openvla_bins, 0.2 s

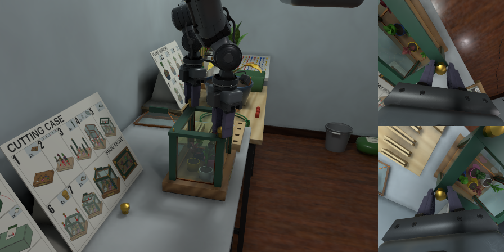R 10 -87 1166, -3 92 38, 52 34 -79, 33. L 92 12 931, -3 93 38, 55 33 -77, 33. Base. Camera 571, 3 -92 -38

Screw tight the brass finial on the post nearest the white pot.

128 128 128 130 49 96 89 128 128 128 130 49 95 88 128 128 128
